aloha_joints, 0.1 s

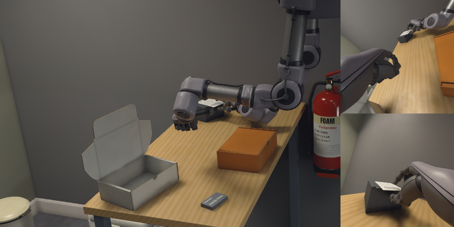R joints -3 -2 45 -126 -64 170, 440 -313 929, 72 -43 -54, 17 -65 74, 17, tips 15 24 124, 22 69 126, 5 44 75, -11 40 66, -27 38 60. L joints 1 4 97 50 -79 -63, 430 150 971, 3 -22 -97, -44 87 -21, 0, tips 32 -78 94, 26 -110 121, 5 -40 64, -11 -38 59, -27 -36 54. Torso joints 689. Base. Camera -100 1735 1665, 33 -88 -34, -94 -32 -11
[0.016, 0.073, 1.696, 0.872, -1.373, -1.106, 0.00, 0.032, -0.078, 0.094, 0.026, -0.110, 0.121, 0.005, -0.040, 0.064, -0.011, -0.038, 0.059, -0.027, -0.036, 0.054, -0.061, -0.027, 0.792, -2.198, -1.126, 2.959, 0.17, 0.015, 0.024, 0.124, 0.022, 0.069, 0.126, 0.005, 0.044, 0.075, -0.011, 0.040, 0.066, -0.027, 0.038, 0.060, 0.689, 0.000, 0.000, 0.000]

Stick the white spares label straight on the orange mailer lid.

[0.016, 0.073, 1.696, 0.872, -1.374, -1.106, 0.00, 0.033, -0.078, 0.095, 0.027, -0.110, 0.121, 0.005, -0.040, 0.064, -0.011, -0.038, 0.058, -0.027, -0.036, 0.054, -0.062, -0.028, 0.795, -2.197, -1.125, 2.957, 0.17, 0.015, 0.025, 0.124, 0.022, 0.068, 0.126, 0.005, 0.044, 0.075, -0.011, 0.040, 0.066, -0.027, 0.038, 0.060, 0.689, 0.000, 0.000, 0.000]
